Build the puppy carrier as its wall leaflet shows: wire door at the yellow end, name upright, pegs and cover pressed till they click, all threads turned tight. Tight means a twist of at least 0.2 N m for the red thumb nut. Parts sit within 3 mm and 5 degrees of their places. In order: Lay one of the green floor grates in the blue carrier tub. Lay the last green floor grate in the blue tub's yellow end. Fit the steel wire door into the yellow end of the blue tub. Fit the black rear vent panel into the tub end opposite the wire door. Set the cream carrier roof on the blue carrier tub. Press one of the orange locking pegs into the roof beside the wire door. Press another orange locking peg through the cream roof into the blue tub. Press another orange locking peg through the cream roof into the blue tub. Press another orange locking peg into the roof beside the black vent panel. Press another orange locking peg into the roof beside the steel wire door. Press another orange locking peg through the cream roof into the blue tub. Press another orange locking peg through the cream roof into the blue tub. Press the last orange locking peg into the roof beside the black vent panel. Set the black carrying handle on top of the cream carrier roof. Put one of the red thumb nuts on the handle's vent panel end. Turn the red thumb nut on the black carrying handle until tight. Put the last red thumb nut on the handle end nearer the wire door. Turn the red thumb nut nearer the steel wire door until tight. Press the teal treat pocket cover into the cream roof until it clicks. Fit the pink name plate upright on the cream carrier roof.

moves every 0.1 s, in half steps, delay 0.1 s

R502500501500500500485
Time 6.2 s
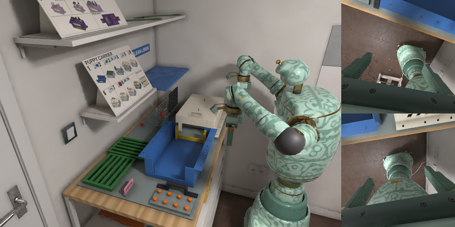C527 R599640557501600500528500596110e623599623 L567646472501600500528500596110e597608408

R494498515
R483498537500500500460 L502498501
R468496566500500500470
R455494591499500502472
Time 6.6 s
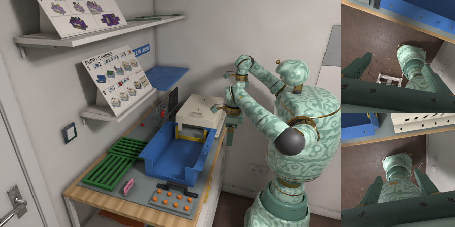C527 R595640564501600500528500596065e627599628 L567646472501600500528500596110e597608408

R449494602
R452494599500500500490
R461496578
R472496554
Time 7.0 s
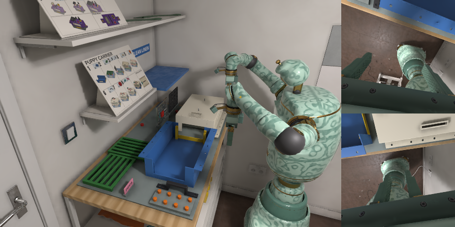C527 R585639585501600499528501596030e634600636 L567645472501600500528500596110e597608408

R485498531
R494498513
R499498502
hold
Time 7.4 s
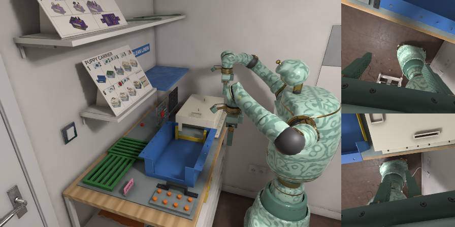C527 R583638589501600500528500596030e636600636 L567646472501600500528500596110e597608408

hold
hold
hold
R502498499
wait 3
B500502499
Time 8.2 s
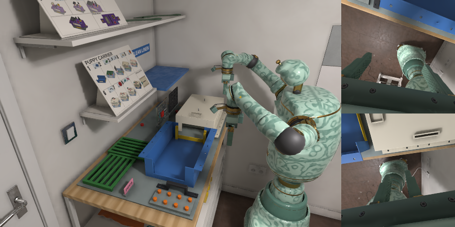C527 R583638589500600500528500596030e636600636 L567646472501600500528500596110e597608408

B501507495
B502514489
B503521484
B503527479
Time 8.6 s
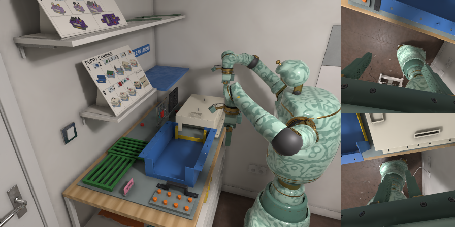C527 R583638587500600500531500595030e637600632 L563645470500600500531500595110e591608406

B504533475
B506539470
B507544466
B507549462
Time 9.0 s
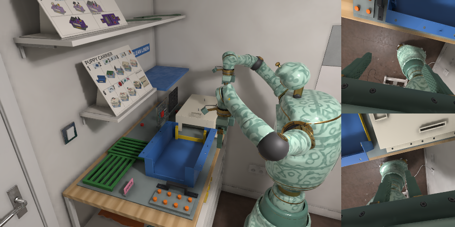C527 R583638580500600500539500592030e640600620 L553645466500600500539500592110e575608399

B508553460
B509555457
B509559454
B509561453
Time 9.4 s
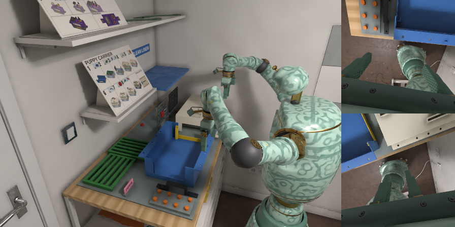C527 R581638569500600500551500586030e643600602 L536645460501600500551500586110e550608391

B510563452
B510563452
B510562453
B510561453
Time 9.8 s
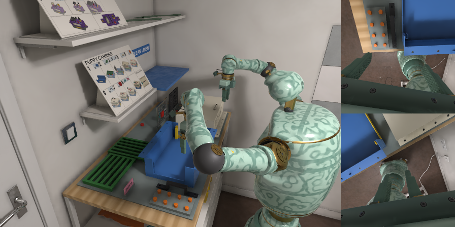C527 R577638558500600500563500578030e643600582 L517646456501600500562500578110e520608386

B509560454
B509557456
B508554459
B507550462
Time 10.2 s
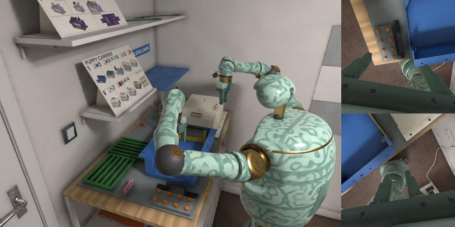C527 R572638548500600500573500569030e641600563 L498646455501600500573500569110e492608386

B507545465
B506540468
B505534474
B504529479
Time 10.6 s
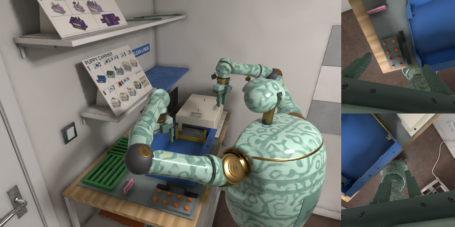C527 R568638542500600500579500561030e638600550 L485646457501600500579500562110e473608388

B503522483
B502515488
B501509493
hold
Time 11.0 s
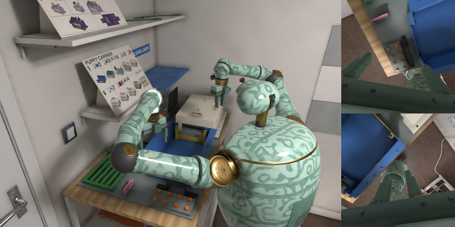C527 R566638539500600500581500558030e636600544 L480646458501600500581500558110e465608389

hold
L496512507500514500493
L485526516500528500479
L474544526500544500500
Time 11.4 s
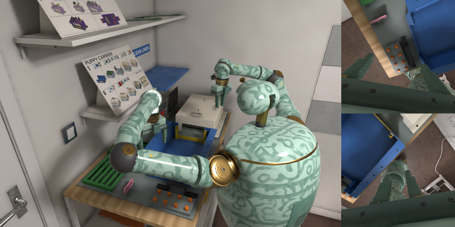C527 R566638539500600500581500558030e636600544 L479648459501600500587500550089e464610391

L470554533500558500486
L467560536499564502500
L466560538501564502486
L466560538502564501500
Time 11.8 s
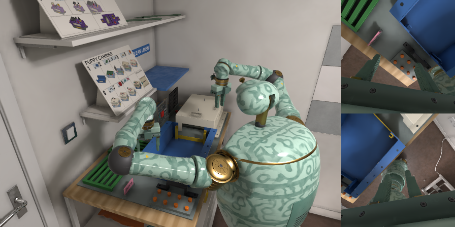C527 R566638539500600500581500558030e636600544 L472661467500600499600500506061e460618397

L465560536502562501492
L456562531502552501500
L444568527504540501500
L430576519506520500500
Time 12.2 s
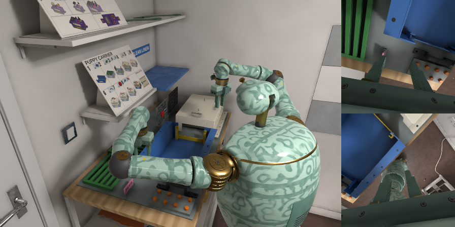C527 R566638539500600500581500558030e636600544 L462675475501600500594499467053e458628402

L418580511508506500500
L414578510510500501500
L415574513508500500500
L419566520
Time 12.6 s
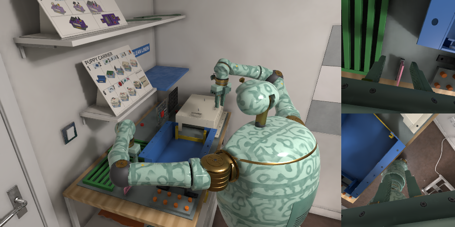C527 R566638539500600500581500558030e636600544 L444692478502600506593500464053e458638404

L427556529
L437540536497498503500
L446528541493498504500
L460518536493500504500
